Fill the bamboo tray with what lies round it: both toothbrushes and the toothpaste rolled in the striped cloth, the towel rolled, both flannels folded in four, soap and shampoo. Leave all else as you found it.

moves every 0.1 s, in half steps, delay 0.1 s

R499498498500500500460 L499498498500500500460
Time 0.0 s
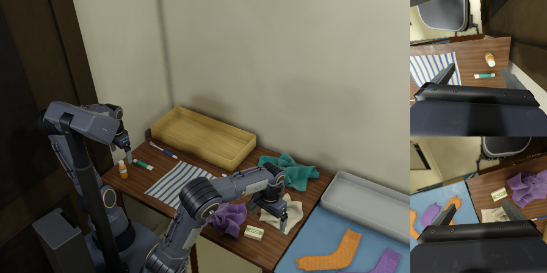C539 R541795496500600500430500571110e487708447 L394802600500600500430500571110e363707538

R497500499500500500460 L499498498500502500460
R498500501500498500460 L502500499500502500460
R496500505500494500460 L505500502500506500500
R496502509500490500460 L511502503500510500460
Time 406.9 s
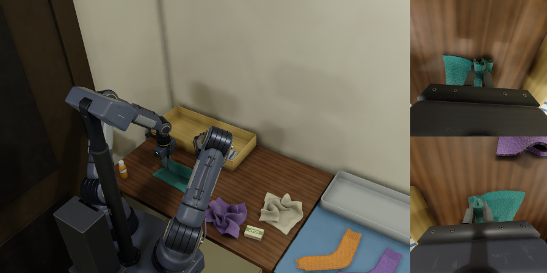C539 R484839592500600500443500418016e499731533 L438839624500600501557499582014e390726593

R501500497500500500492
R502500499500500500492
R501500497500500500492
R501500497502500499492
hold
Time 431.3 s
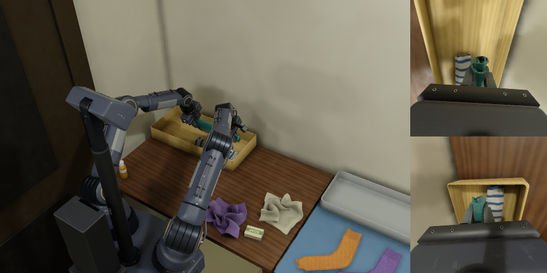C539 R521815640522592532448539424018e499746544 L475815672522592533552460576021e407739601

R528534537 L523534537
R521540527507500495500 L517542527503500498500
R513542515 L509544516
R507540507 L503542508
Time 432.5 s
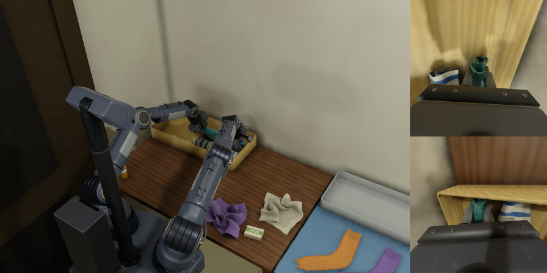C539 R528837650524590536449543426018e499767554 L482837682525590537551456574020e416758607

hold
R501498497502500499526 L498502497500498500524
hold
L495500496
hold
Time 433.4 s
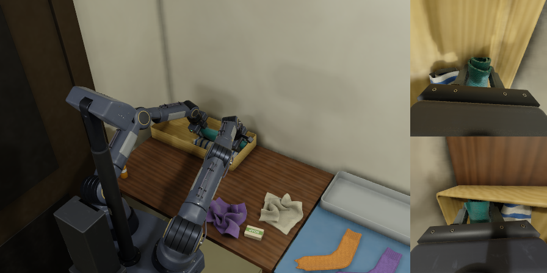C539 R528838650525590536449544426044e499767553 L482838682525590537550456574044e415758608

hold
hold
hold
hold
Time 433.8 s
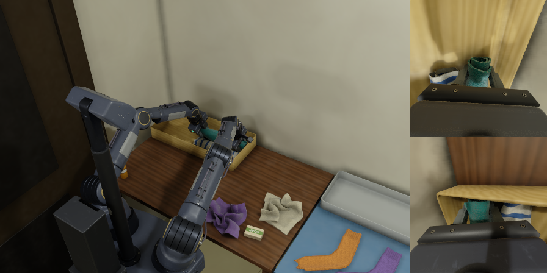C539 R528838650525590536449544426044e499767554 L482838682525590537550456574044e416758608

hold
hold
hold
hold
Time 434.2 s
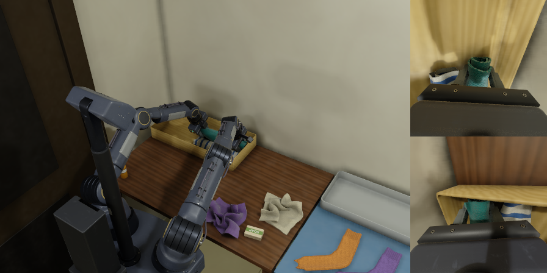C539 R528838650525590536449544426044e499767553 L482838682525590537550456574044e416758608

hold
hold
hold
hold
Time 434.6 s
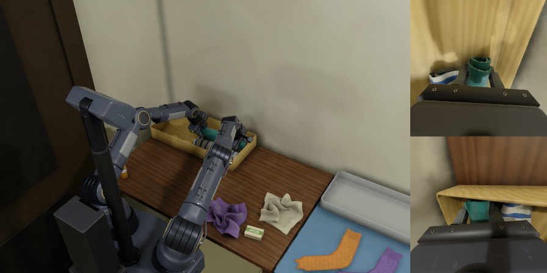C539 R528838650525590536449544426044e499767553 L482838682525590537550456574044e416758608

hold
hold
hold
hold
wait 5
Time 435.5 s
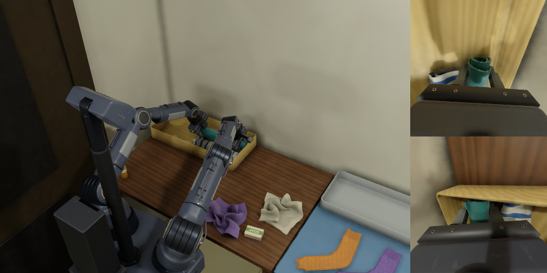C539 R528838650525590536449544426044e499767553 L482838682525590537550456574044e416758608

hold
hold
hold
hold
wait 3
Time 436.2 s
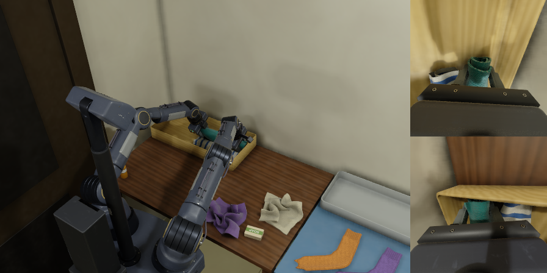C539 R528838650525590536449544426044e499767553 L482838682525590537550456574044e416758608

hold
hold
hold
hold
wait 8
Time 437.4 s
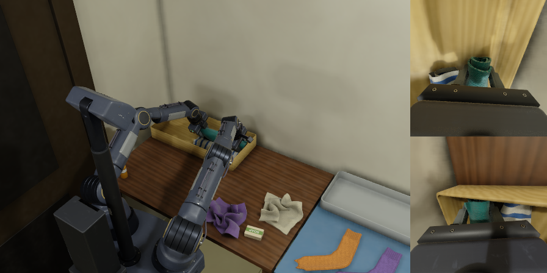C539 R528838650525590536449544426044e499767553 L482838682525590537550456574044e416758608

hold
hold
hold
hold
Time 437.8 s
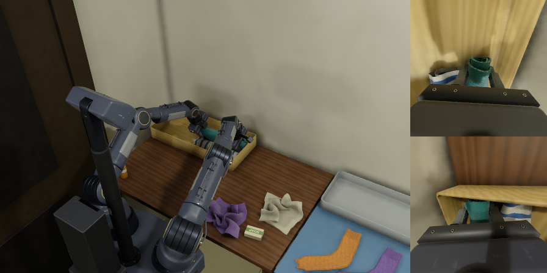C539 R528838650525590536449544426044e499767553 L482838682525590537550456574044e416758608

R499496496 L499496496
R499494496 L499494496498502501500
R499492496 L501492497
R498492497 L499492498
R498492497499500498514 L498492497500500500514
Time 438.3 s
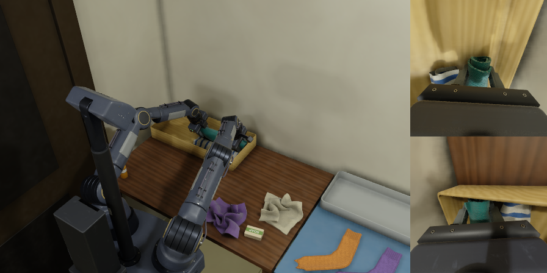C539 R528837650525590536449544426044e499766553 L482837682524590536551457574044e416758608

R498492497 L498492497
R498492494500500500500 L499492496
R498490494 L499490496
R498490494 L498488494498500501500
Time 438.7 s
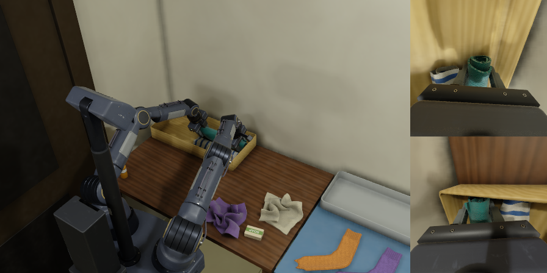C539 R528835650525590536449544426053e498766553 L482836682525590536551457574054e415757607

R497490495498500501500 L497488495
R497486492497500502504 L497486495498500501504
R494480492 L494480492498500501500
R495474489497500502500 L495472489498500501500
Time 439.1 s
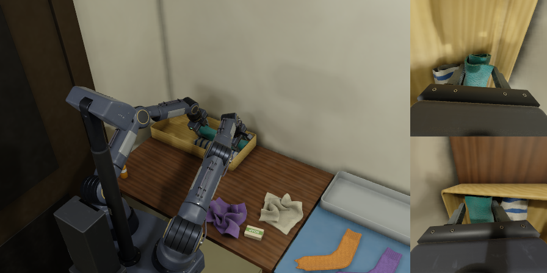C539 R527833649524591535449542425062e498765553 L481833681524591534551458575062e415756607

R494466487497500502500 L494466487497500502500
R494458487497500502500 L494460487495500503500
R490458485495500503500 L493458486495500503500
R490456482495500503478 L491458484495500503478
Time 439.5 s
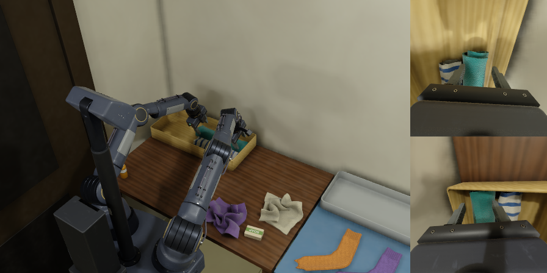C539 R526826647523592533448540424062e498761552 L480826679522592532552461576062e414753606

R487458477495500503500 L488458479496500505500
R485458471495500503500 L485458471495500506500
R481458462493500505500 L479458463493500505500
R479458456492500506500 L478458457492500506500
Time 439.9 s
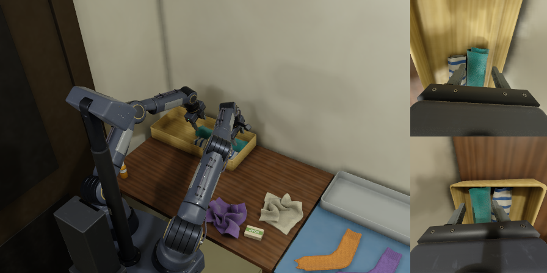C539 R523818643521593529447536423057e498754549 L477818675519594529553466577059e412747604

R476456451490500507500 L476456451492500506500
R476458448490500507500 L475456447490500507500
R476460448492500506500 L474460448492500506500
R477464450492500506500 L477462450492500506500
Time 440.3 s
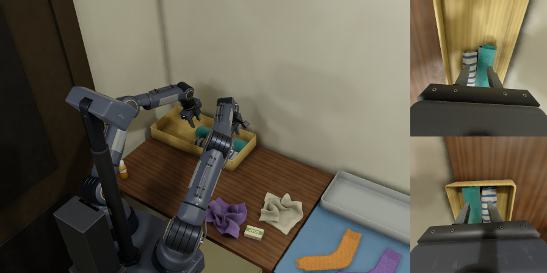C539 R519809633517596523446528421040e499744543 L472809665515596523554472579040e407738600

R480468453492502506500 L478468454492500506500
R482472459493502505500 L483472461493500505500
R487480470495500503500 L487480470495500503500
R491486480 L491484480497500502500
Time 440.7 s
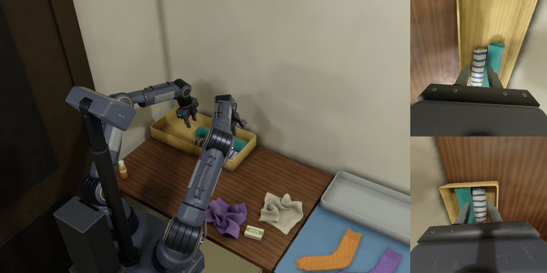C539 R514803625513597518444523420040e499736537 L468803657512598518555478580040e403731595

L496494488
hold
R501498497
hold
R499498496498500501490 L498498497500500500490
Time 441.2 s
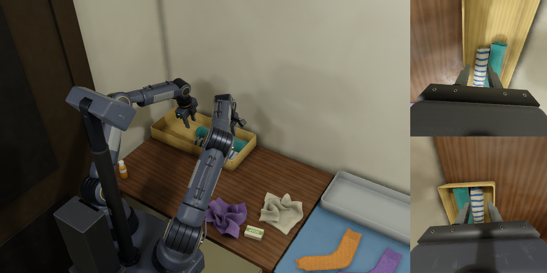C539 R514802623513598517445522420040e499734535 L468802655511598517555479581040e402730594

R500498490 L499498491
R502500479 L500498483498500501500
R505500462499500503500 L500500466497500502500
R507500447496500505500 L502500450497500502500
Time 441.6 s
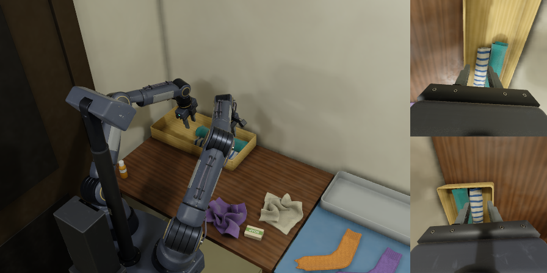C539 R514802621512598517444521419038e500733534 L467802653511598517555480581040e402729594

R510500434495500503500 L504500439495500503500
R510502423493500505500e527472447 L504502429493500505500
R511504414493500505500 L503504420493500505500
R513504406492500506500 L503504413493500505500
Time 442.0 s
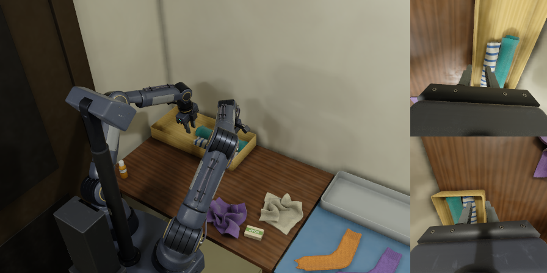C539 R516803609510599514444517419030e504727524 L468803642509599513556484581030e401725590

R510502403492500506500 L503502410493500505500
R510504403492500506500 L504504407491500504500
R510506406492500506500 L505504409491500504500
R508506407492500506500 L505506409492500506500
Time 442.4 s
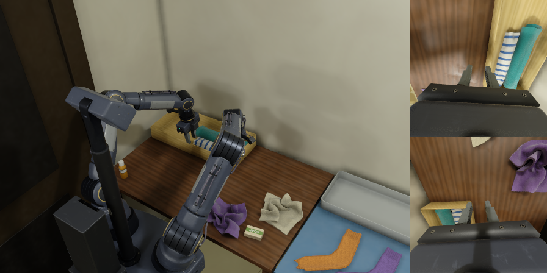C539 R519804590506599509443510418030e508720510 L469804624506599509556490582030e400720584

R503504417492500506500 L505504416493500505500
R501506424493500505494 L504506422493500505494
R498508431493500505500 L505508426495500503500
R498510431493500505500 L506512425494500502500
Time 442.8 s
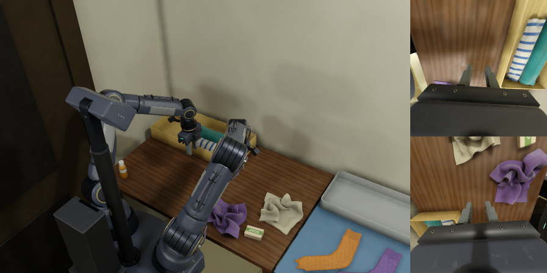C539 R520805572502600504443504418030e508716498 L470805606502600503556496583030e400717580

R495514430493500505500 L508516424494500502500
R494518431495500503500 L508520424492500503500
R493524430495500503500 L509524418491502501500
R491526428495500503500 L510526415493500500500
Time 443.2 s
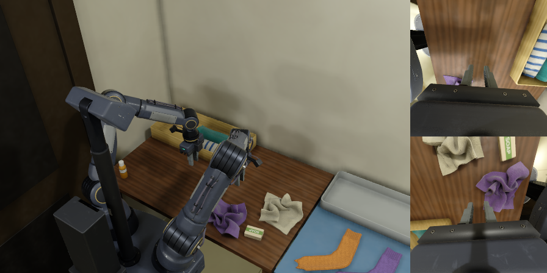C539 R520808558499600500443499418024e507713490 L472809591500600499556500583024e403716577

R490526429495500503500 L510528415493500500500
R491528431493500505500 L509530418493500500500
R491530431493500505500 L509532418493500500500
R489530435495500503500 L510532420493500500500
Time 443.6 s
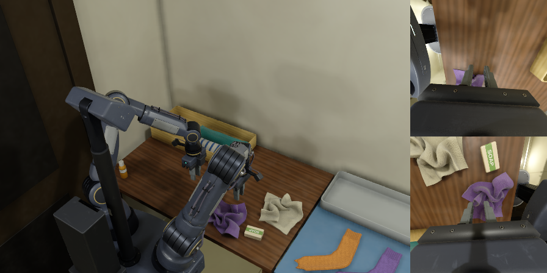C539 R518814543496600496443494418024e506711483 L475815574500600494557505582024e407716575

R489528439496500501500 L509530425493500500500
R491528441494500502500 L507530429492500498500
R491526448 L507526437e526512499
R491522455497500502500 L507524444494502499500e528512498
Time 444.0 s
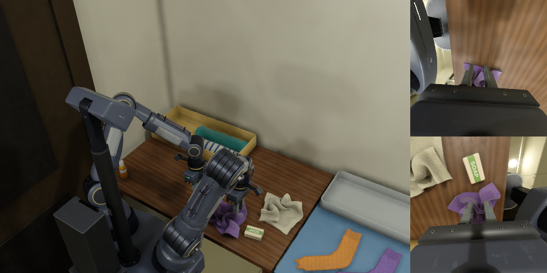C539 R516821530494600492443490418024e504711478 L477821558500599489557509582024e414718573

R491520462497500502500 L506522452e525510495
R494516470 L504518463496500501500e521508495
R494512477 L502512474
R495506486 L500506483497500499500
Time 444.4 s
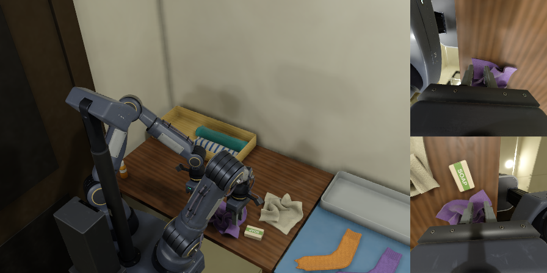C539 R515825522493599490444488418024e504711476 L479826548500599486557512581024e419720572

L499502491499500498500
R498498497498500501500
hold
R497498499500500500500
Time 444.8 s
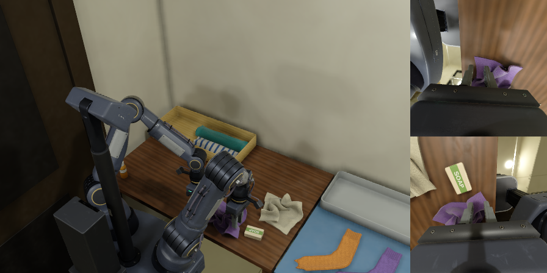C539 R515826520493599490444487418024e504711475 L479827546500599485557512581024e420720572

hold
hold
L496498501
R496498501
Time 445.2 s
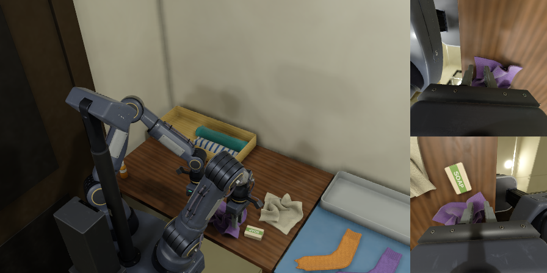C539 R515826520492599490444487418024e504711475 L479827546500599485557512581024e420720572

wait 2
L497500499
hold
R497502499502498499500 L497502499
R497508499502492499500 L499508498503504501500
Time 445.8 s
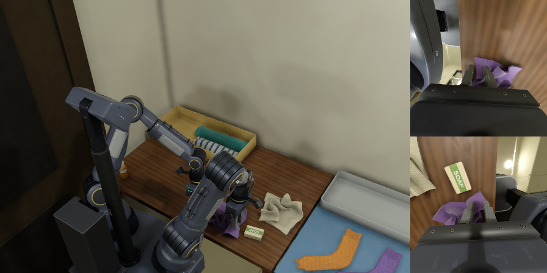C539 R514826521492599490444487418024e504710475 L479827546500599485557512581024e420720572

R497516499504484499500 L499516496507508500500
R497522499508476497500 L501524494510510500500
R496530498509472496500 L500530493512512499500
R496534498509470496500 L500536493512512499500
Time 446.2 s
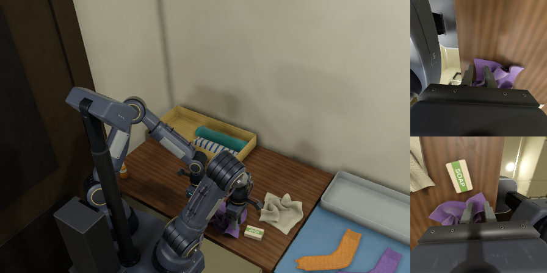C539 R514829521494600492453490412024e505711476 L479830545499599489561509579024e423721570

R497534499508474494500 L500536493512512499500
R497532499507480495500 L501532494510510500500
R497528499505488497500 L499524496509506499500
R497526499505494497500 L501520497
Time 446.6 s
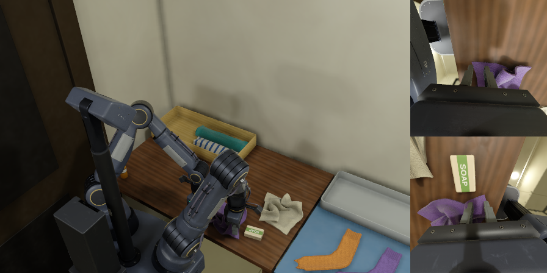C539 R514837520498600497469497405024e508713479 L480838544498600497567503574024e430723566

R497520499 L497516499503500498500
R497516499502500499500 L498512501
R497510499 L497506499
hold
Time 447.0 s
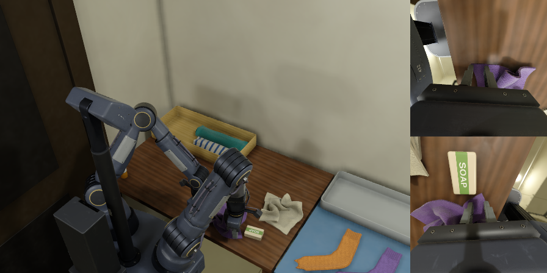C539 R514841520500600499472499404024e510714483 L480842544500600500568500574024e432724564

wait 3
L497502499
R497502499500500500495 L497504499500500500495
hold
hold
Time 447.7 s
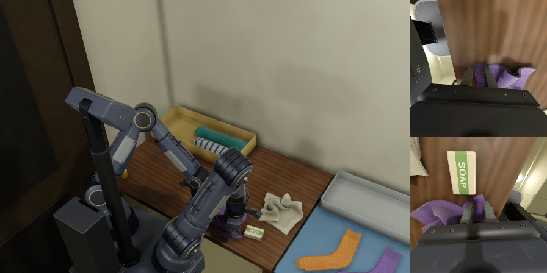C539 R514842520500600500472500404024e510714483 L480842544500600500568500574024e433724563

L497502499
hold
R499500498
R499500498499500498496 L497504499500500500496
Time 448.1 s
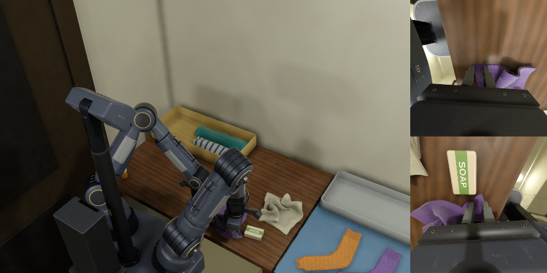C539 R514842521500600500472500404019e510714483 L480842544500600500568500574020e433724563

R499502498
hold
hold
R497502499498502501492 L497502499500500500492
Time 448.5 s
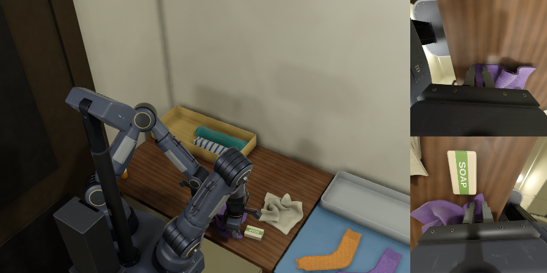C539 R514842521500600500472500404016e510714483 L480842544500600500568500574016e433724563

R497502499498502501492 L497504499500500500492
R499502498500500500495 L497504499500500500495
hold
hold
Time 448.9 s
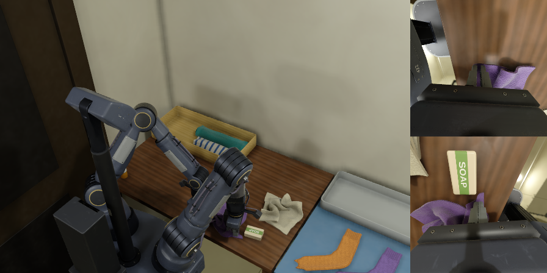C539 R514842521500600500472500404000e510714483 L480842544500600500567500574007e433724563

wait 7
R498504497
hold
R498502497
hold
hold
hold
L497502499
hold
L497504499
hold
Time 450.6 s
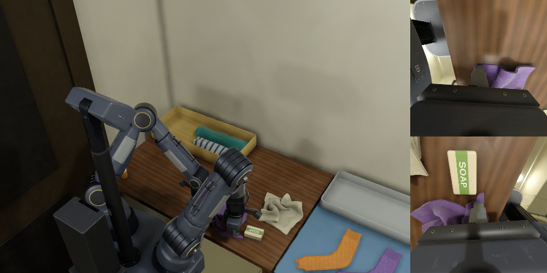C539 R514842521500600501472501404000e510714483 L480842544500600500567500574000e433724563

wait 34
R499498498 L497498499
R499492498 L497494499
R499486498498502501500 L498490501498502501500
R500482500498502501538 L499486503498502501538
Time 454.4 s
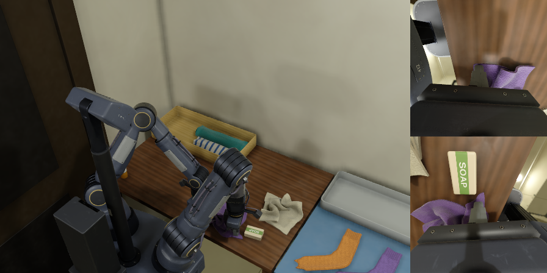C539 R514841520500600500472500404000e510714483 L480841544500600500568500574000e432724563

R501484502500500500500 L502488503500500500500
R503488501500498500500 L502492503
R504490502500498500500 L503496505
R503492505500498500500 L502496506
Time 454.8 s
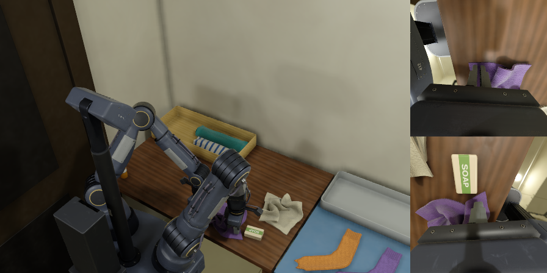C539 R515838521499600500472500404000e509713480 L481839545500600500568500573013e431723564

R501492504500496500500 L501496504
R502492503 L502496503
R502494503499498498500 L502498503
R501498502499498498500
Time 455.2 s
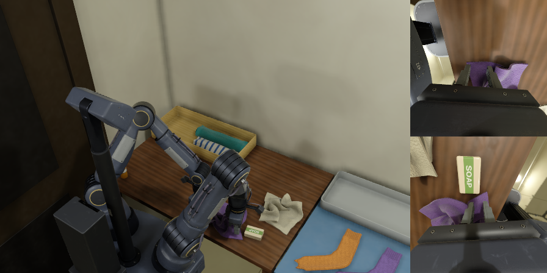C539 R516837522499600500474500404028e508713479 L482839546500600500568500573038e431723565

R498498501500498500500 L499498503
R497498499 L498498501
hold
hold
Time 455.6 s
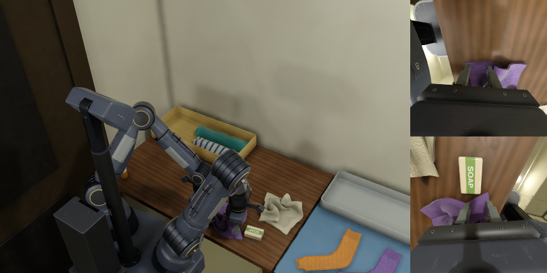C539 R516837522500600500475499403038e508713479 L482838546500600500568500573038e431723565

R499502498500496500500 L497502499
R499506498500490500500 L496504498500498500500
R499510498502484499500 L495506496500496500500
R499514498502482499500 L495506496500494500500
R501514497500484500500 L495506496
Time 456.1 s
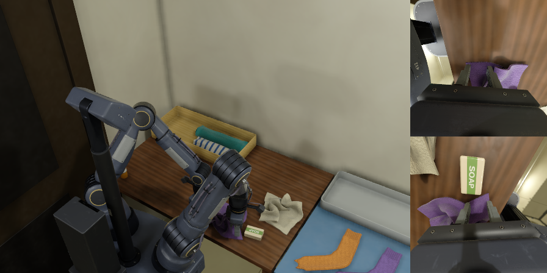C539 R516838522500600500481500402038e509713480 L482839546500600500567500574038e431724565

R500512500499488498500 L495508496502498499500
R500510500 L496508498
R497510499 L497508499
R497506499500500500500
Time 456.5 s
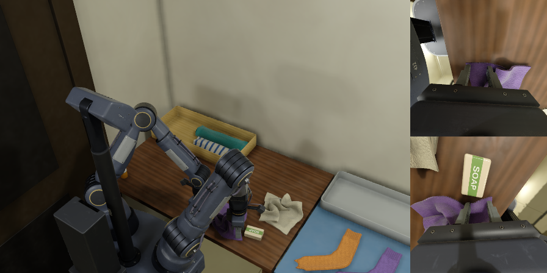C539 R517841522500600500490500401038e511715482 L481841545500600500565500576038e432724564

hold
hold
R499502498500500500500
L497502499
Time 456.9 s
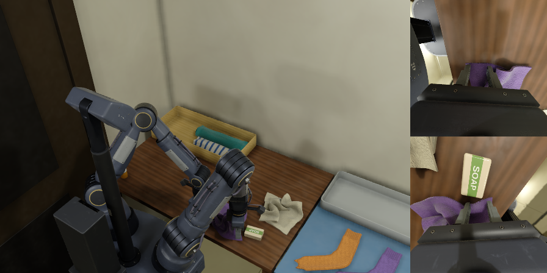C539 R517841522500600500490500401038e512715483 L481842545500600500565500576038e433724564

L497504499
R497504499 L497504499
R499504498500500500495 L497504499500500500495
L497506499
hold
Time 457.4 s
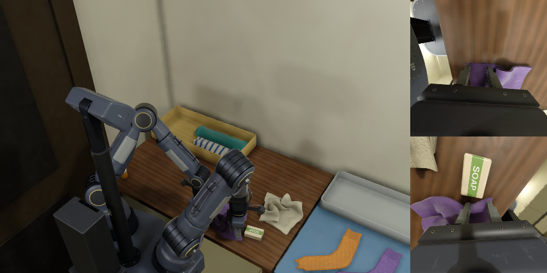C539 R517841522500600501490501401038e512715482 L481842545500600500565500576038e433724564

R497504499497500499500
hold
hold
R498504497499500498496 L497504499500500500496
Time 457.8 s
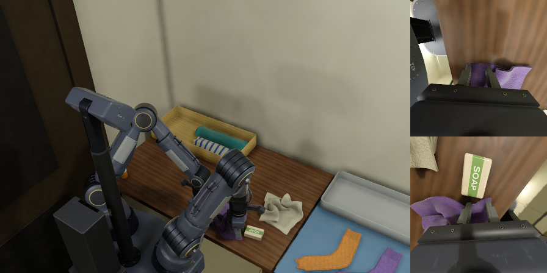C539 R517842522500600500490500400033e512715483 L481842545500600500565500576033e433724564

hold
R498502497498500501496 L497506499500500500496
hold
R498504497497500499495 L497504499498500501495
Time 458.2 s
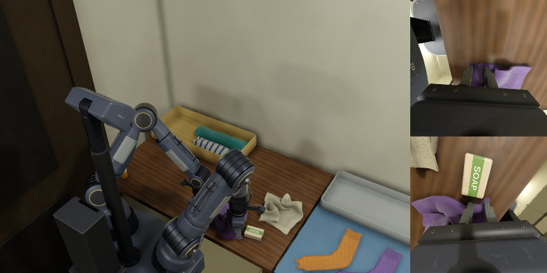C539 R517841522500600501490501400026e512715483 L481842545501600500565499576026e433724564

hold
R498504497499500498496 L497506499500500500496
hold
R497504495498500501491 L496504498500500500491
